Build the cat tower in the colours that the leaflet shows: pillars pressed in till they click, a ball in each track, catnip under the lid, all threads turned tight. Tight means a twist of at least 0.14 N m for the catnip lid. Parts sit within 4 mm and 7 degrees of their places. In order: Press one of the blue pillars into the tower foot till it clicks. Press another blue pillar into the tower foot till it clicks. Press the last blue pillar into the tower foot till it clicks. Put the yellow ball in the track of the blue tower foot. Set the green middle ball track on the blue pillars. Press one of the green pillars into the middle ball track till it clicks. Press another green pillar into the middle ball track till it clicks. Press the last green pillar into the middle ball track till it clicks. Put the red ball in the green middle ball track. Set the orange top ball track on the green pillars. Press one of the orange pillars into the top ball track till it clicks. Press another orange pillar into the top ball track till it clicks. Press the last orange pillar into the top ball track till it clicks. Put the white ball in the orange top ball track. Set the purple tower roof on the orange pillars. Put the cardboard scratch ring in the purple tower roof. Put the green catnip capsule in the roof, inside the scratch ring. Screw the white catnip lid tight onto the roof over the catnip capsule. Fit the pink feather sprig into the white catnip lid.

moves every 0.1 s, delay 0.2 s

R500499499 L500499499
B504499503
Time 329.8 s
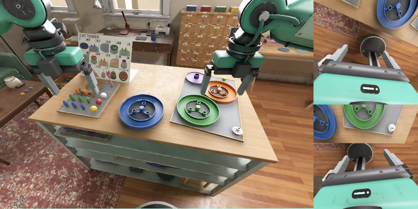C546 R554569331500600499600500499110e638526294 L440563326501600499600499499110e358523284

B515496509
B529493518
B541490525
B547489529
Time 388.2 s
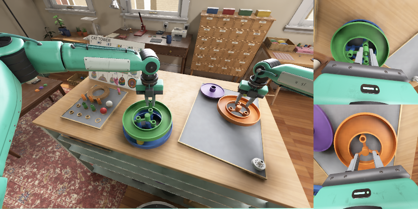C546 R617626373499600500589501455042e648554286 L494609357500600499600500500018e407537327

hold
hold
hold
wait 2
L499505498
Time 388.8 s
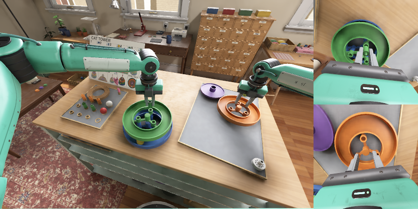C546 R616626373499600500589501455042e648554286 L494609357500600499600500500018e407537327

L500511498
L500513498
L499511499
L499510498
L499512499
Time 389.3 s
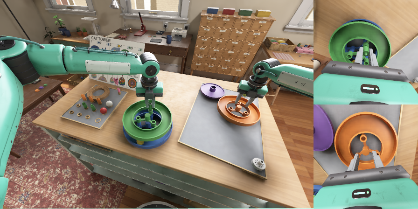C546 R616626373499600500589501455042e648554286 L494612357500600499600500500018e407539328

L499510499e505503502
L499513499e504504502
L499514499
hold
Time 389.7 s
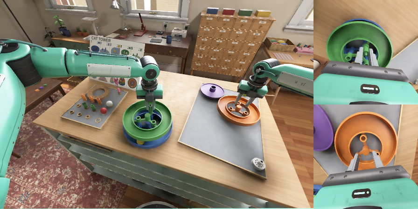C546 R617626373499600500589501455042e648554287 L494615357501600500600499500018e407540329

hold
hold
L499509499
L499504499
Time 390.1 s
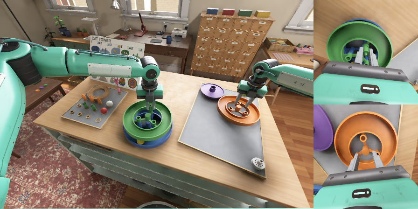C545 R617626374499600500589501455042e648555287 L494615358500600500600500500018e408540329

L499501499
L499498499
hold
hold
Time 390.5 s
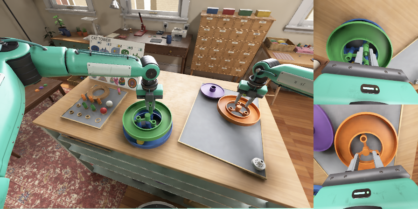C546 R616626373499600500589501455042e648554286 L494615357500600499600500500018e408539328

hold
hold
L499491499
L499484499
L499483499
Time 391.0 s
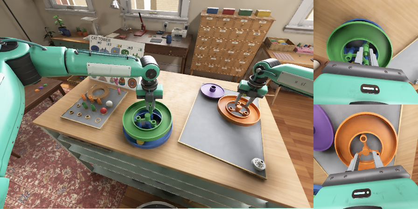C546 R616626373499600500589501455042e648554286 L494615357500600499600500500018e407539328

L499488498
L499494499
L499497499
L499498499
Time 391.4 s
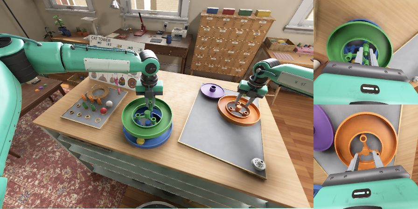C546 R616626373499600500589501455042e648554286 L494609357500600500600500500018e407537327

hold
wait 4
L499505498
L499511498
L499512498
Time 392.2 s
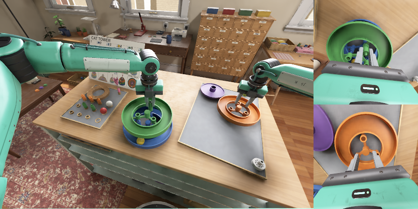C546 R616626373499600500589501455042e648554286 L494609357500600500600500500018e407537327

L499509499
L499507499
L499506499
L499504499
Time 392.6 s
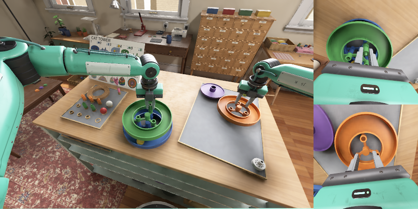C546 R616626373499600500589501455042e648554286 L494614356500600500600500500018e407539328

hold
hold
R499499500 L499499499
L499499499500500500500
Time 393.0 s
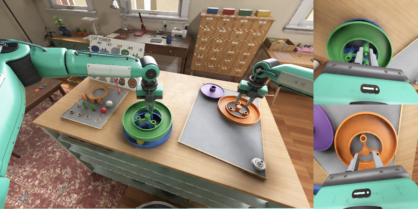C546 R617626373499600500589501455042e648554286 L494615357501600499600499500018e407540328

hold
L499499499
L499499499500500500515
hold
hold
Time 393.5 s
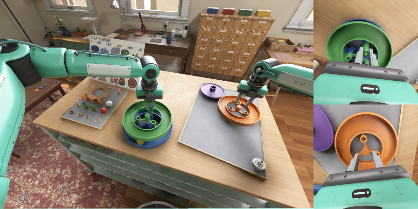C546 R616626373499600500589501455042e648554286 L494615357501600499600499500018e407540328

hold
hold
L499490499501500500500
L497478499
L484470501500499500500
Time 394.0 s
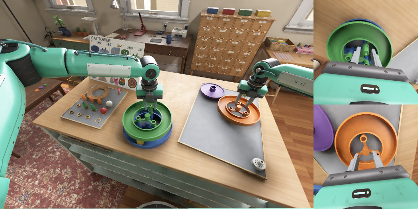C546 R616626373499600500589501455042e648554286 L494615357501600499600499500033e407540328

L467469505500497501500
L453476509500496500500e467490484
L446486511500495500500e462495481
L443494511500494500500e462501480
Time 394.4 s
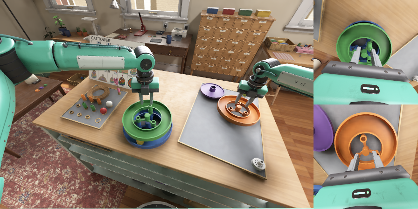C546 R616626373499600500589501455042e648554286 L488605358500600500600500502033e401536325

L443498512500494500507e463504479
L442501512500494501500e467506480
L442503512500493501500e469508480
L443504511500493500500e472507480
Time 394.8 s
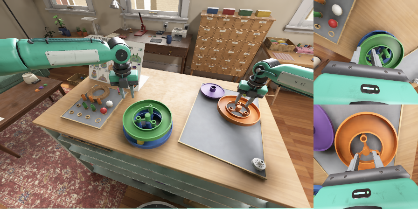C546 R617626373499600500589501455042e648554286 L466601363501600500600499510039e385535316

L443505511500493500500
L443507511500494500500
L443509511500494501500
L443510512500494501500e482508483
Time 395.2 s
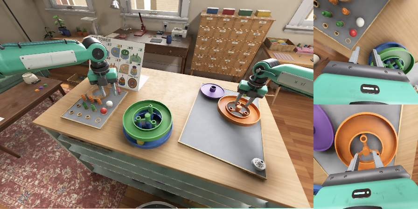C546 R617626373499600500589501455042e649554286 L442603369500600500598500519040e372538307

L444512511500494501500e484508484
L446514511500495500500e487509487
L449516510500495500500
L458519508501496501500
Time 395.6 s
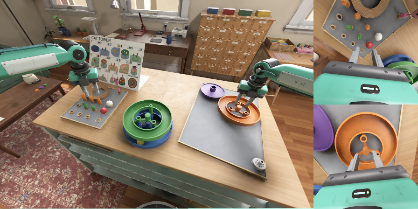C546 R617626373499600500589501455042e649554286 L419607374500600500596500528040e364542299

L470522506501497501500
L484521503
L494516501
L499509499
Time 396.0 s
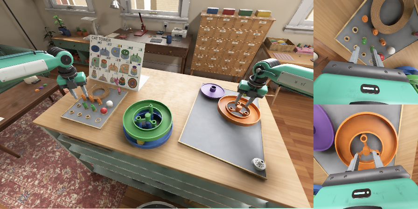C546 R617626373500600500589500455042e649554286 L401615378500600500594500533040e360546295

hold
hold
hold
hold
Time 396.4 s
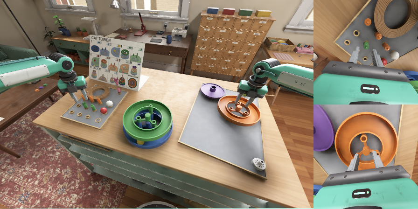C546 R617626373500600500589500455042e649554286 L400620379500600500594500534040e359548296

hold
L501499499
hold
L501499499
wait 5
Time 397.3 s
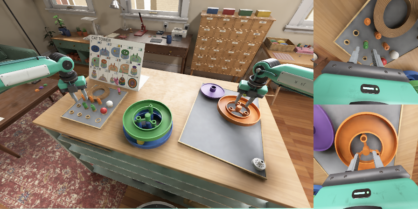C546 R617626373500600500589500455042e649554286 L400620379500600500594500534040e360548296

L500508499
L500518499
L499523499e504507506
L499522499e504507506
L500516499500500499500e503505504
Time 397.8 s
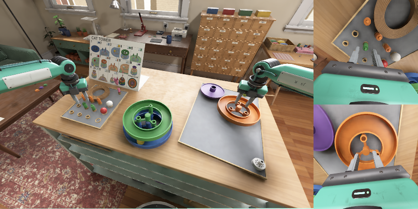C546 R617626373500600500589500455042e649554286 L400625379500600500594500534040e360550296

L500511498
L500505499
hold
hold
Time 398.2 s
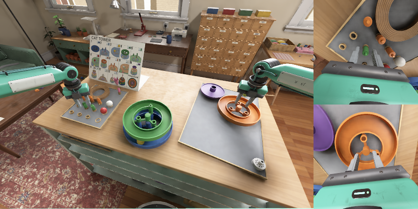C546 R617626373500600500589500455042e649554286 L400632379501600500594500534040e360552297

L499498499500500500461
hold
L500499499
hold
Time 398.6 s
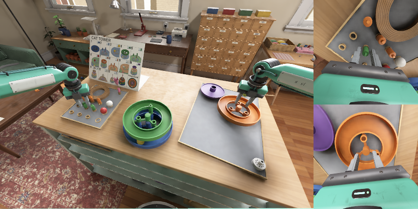C546 R617626373500600500589500455042e649554286 L400632379501600500594500534021e360552297

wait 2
L500492499
L501484498
L505475497
L512469494500501500500
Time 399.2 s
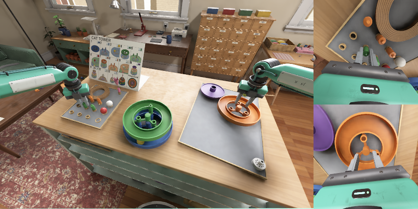C546 R617626373500600500589500455042e649554286 L400631379500600500594500534018e360552297

L525467489500503500500
L536469485500504500500e506484505
L544474482500504500500
L547478481500504500500
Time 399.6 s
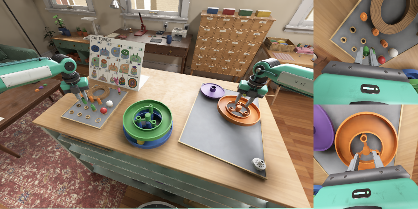C546 R617625373500600500589500455042e649554286 L405619377500600500595500532018e360548296

L548483480500505500500
L549484480500505500500
L549486479499505499500e517489516
L550488479499506499500
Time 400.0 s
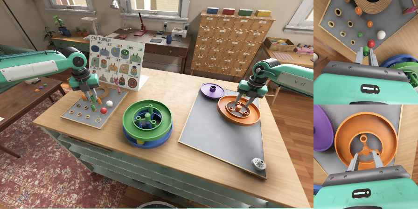C546 R617626373500600500589500455042e649554286 L424610369500600500597500526018e363543299

L550489480500506499500
L550491479500506500500
L549492479500506500500e526491521
L550493479500506499500e529490521
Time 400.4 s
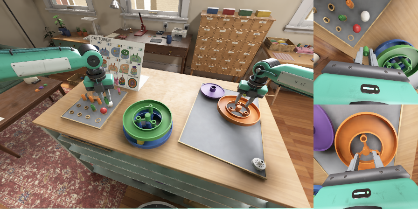C546 R617626373500600500589500455042e648554286 L445605361500600500598500518018e370539305

L550493479500505499500
L550495479500505500500
L550496479500505500500
L550499479500505499500e539495521
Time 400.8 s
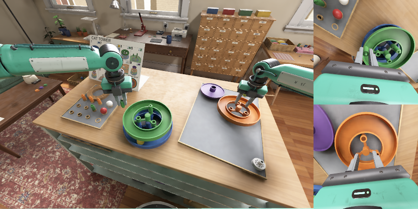C546 R617626373500600500589500455042e648554286 L466602352500600500600500510018e381535314

L548501480500504499500e538496519
L544503481500504499500e538498517
L535508484
L526512488500502499500
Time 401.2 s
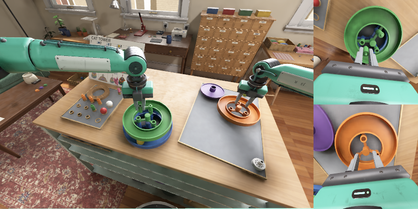C546 R617626373499600500589501455042e648554286 L486602343500600500600500503018e397532322

L514513493
L505511496500501500500
L500507498
hold
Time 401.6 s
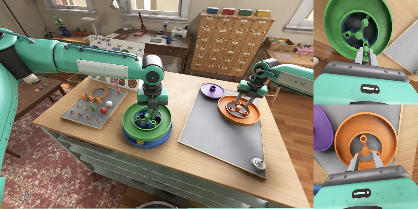C546 R616626373499600500589501455042e648554286 L498607338500600499600500500018e407534327

hold
hold
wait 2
L497499499
hold
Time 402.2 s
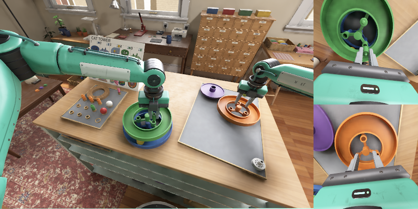C546 R616626373499600500589501455042e648554286 L499609338500600499600500500018e408535327

hold
hold
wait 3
L499505499
L499511499
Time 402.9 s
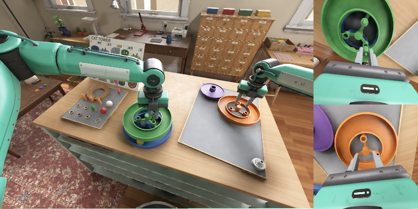C546 R616626373499600500589501455042e648554286 L498609338500600499600500500018e407535327

L499512499
L499510499
L499511499
L498514499
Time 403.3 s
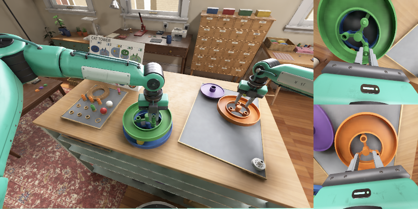C546 R616626373499600500589501455042e648554286 L498612338500600499600500500018e408537328

L499513499
L499512499
L499513499
hold
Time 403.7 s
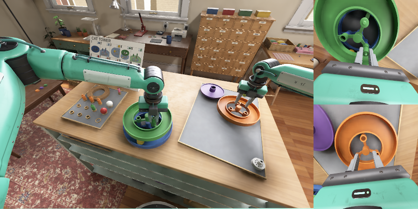C545 R617626374499600500589501455042e648554287 L498615339500600500600500500018e408539329

hold
hold
L499508499e502502501
L499503499e501499500
L499500499e500499500
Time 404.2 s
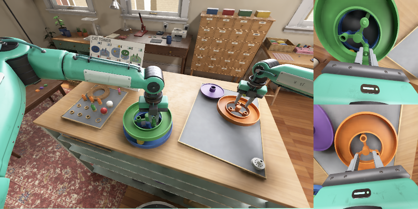C545 R617626374499600500589501455042e648555287 L498615339500600500600500500018e408539329

L499498499e500499500
hold
hold
hold
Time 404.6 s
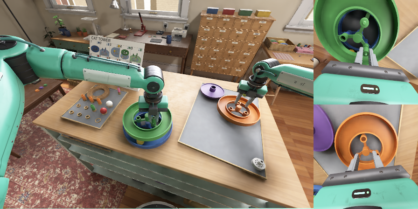C546 R616626373499600500589501455042e648554286 L498615338500600499600500500018e408538328

hold
L499498499501500500515
hold
hold
hold
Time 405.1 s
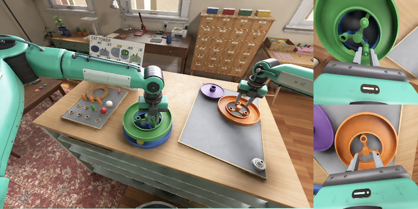C546 R616626373499600500589501455042e648554286 L498615338500600500600500500032e408538328

L499493499
L499480499
L490470502
L475468508500501500500
L461474514500502500500
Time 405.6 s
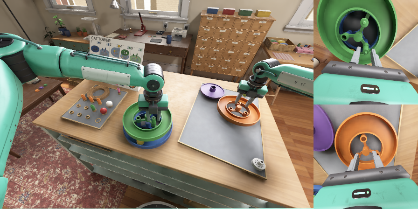C546 R616626373499600500589501455042e648554286 L498611338500600500600500500033e408536327

L452484518500502500500e462498482
L448493520499503500500e462502481
L447498520500503500500e462506480
L447501520500503500507e465508480
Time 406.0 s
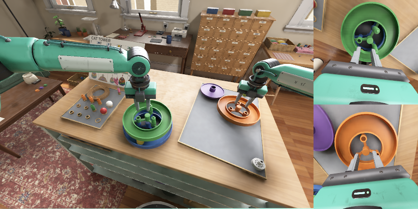C546 R616626373499600500589501455042e648554286 L484601344500600500600500497033e395533321

L447504520500503500500
L447505520500503501500
L448507520500503501500
L448508520500503500500e477509482
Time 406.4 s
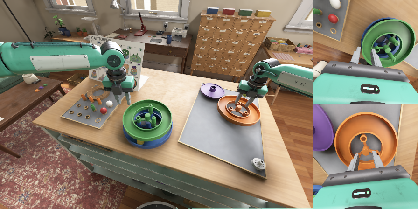C546 R617626373499600500589501455042e648554286 L463601353501600500600499493033e379535312

L448509520501503500500
L448510520501503501500
L448512520500503501500
L450515519500503500500
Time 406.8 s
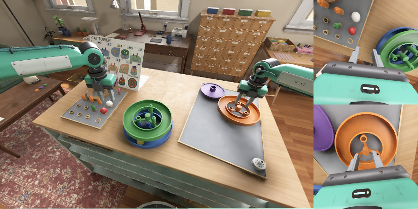C546 R617626373499600500589501455042e649554286 L442604362501600500599499488040e368539304

L453517518500503500500e490510491
L460519515e495508496
L471521511501501501500e497509498
L483521506501501501500e499509500
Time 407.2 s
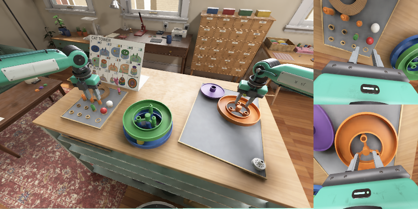C546 R617626373499600500589500455042e649554286 L421611371501600500599499484040e362545298

L492517502
L498511499
hold
L500500499
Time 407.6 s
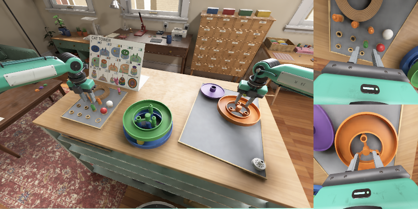C546 R617626373500600500589500455042e649554286 L413619374500600500598500482040e361548298

hold
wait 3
L501500499
hold
hold
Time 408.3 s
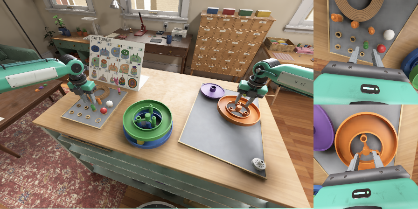C546 R617626373500600500589500455042e649554286 L413620374500600500598500483040e361548298

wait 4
L500508499
L499517499
L499522499
L499520499500501500500
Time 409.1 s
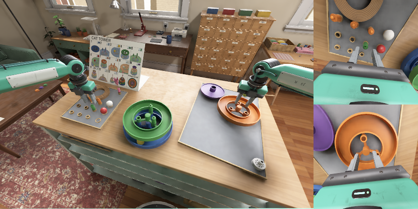C546 R617626373500600500589500455042e649554286 L413622375500600500598500482040e361549298

L500516498
L500511499
L500505499
L500501499
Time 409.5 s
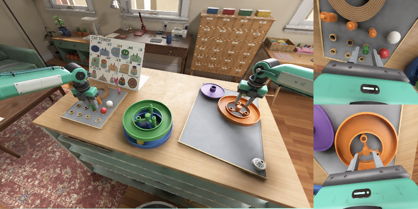C546 R617626373500600500589500455042e649554286 L413630374500600500598500482040e362553299

hold
L500499499500500500461
hold
hold
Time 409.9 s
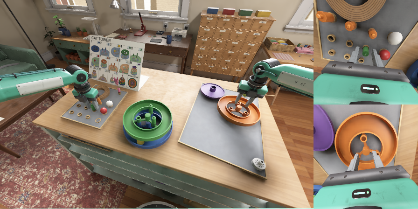C546 R617626373500600500589500455042e649554286 L413632374500600500598500482040e362553299

hold
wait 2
L500492499
L502485498e502492502
L508477496500499500500
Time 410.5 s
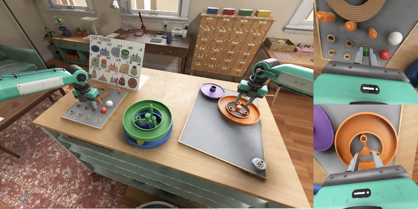C546 R617626373500600500589500455042e649554286 L413632374500600500598500482018e362553299

L516473492500498500500
L528471487500497500500
L538472482500497499500
L544476479500497499500e511487510
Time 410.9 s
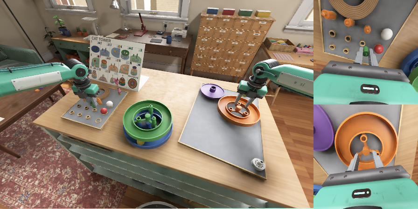C546 R617626373500600500589500455042e649554286 L418623372500600500599500484018e362550299

L546479479500497500500e514487513
L547481479500496500500e517489516
L547483479500496499500e519489517
L547486478500496499500
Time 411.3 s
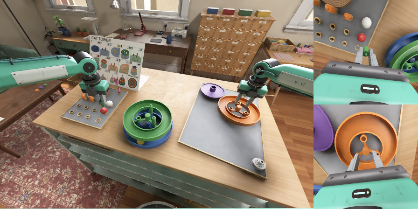C546 R617626373500600500589500455042e649554286 L436613364500600500599500488018e365544302

L547487478500496500500
L548488478500496500500
L548489478500497499500e529490520
L546492478500497499500e530489519
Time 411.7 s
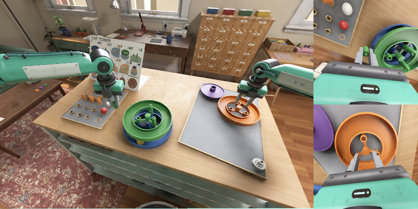C546 R617626373500600500589500455042e649554286 L455607355500600500600500494018e373540309

L543495479500497499500
L536501482
L527506487500499500500
L515509492500499500500
